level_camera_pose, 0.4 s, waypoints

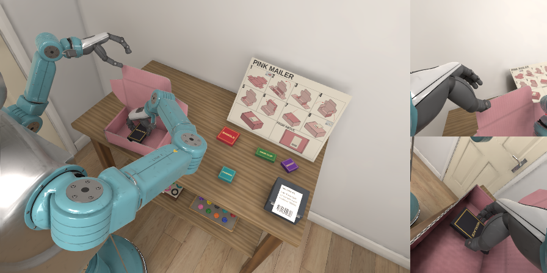R -204 790 678, 0 100 0, -93 0 36, 54, tips 16 12 124, 21 81 125, 4 82 125. L -249 516 781, 74 67 5, -37 47 -80, 43, tips 15 -18 125, 21 -76 126, 4 -76 125. Base. Camera 841, 6 76 64, 100 -8 0
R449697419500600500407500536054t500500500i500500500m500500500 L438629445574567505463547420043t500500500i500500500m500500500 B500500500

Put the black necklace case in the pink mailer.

R449705419500600500407500536048t500501500i500499500
